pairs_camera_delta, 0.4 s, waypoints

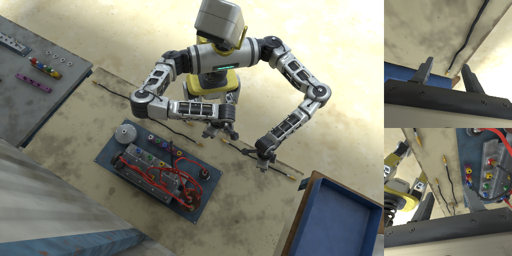R 70 5 963, -22 25 94, -50 80 -33, 60. L 346 169 1068, 28 48 83, 40 -85 35, 60. Base. Camera 1176, 1 -38 -92

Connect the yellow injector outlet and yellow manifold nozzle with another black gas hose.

R: position x=+98 y=+13 z=+128 rotation rx=+9.5 ry=-16.1 rz=+5.2 | L: position x=+117 y=+41 z=+22 rotation rx=-8.0 ry=+17.2 rz=+1.2 grip=-1 | base forward=+0 left=+0 turn_left=+0.0
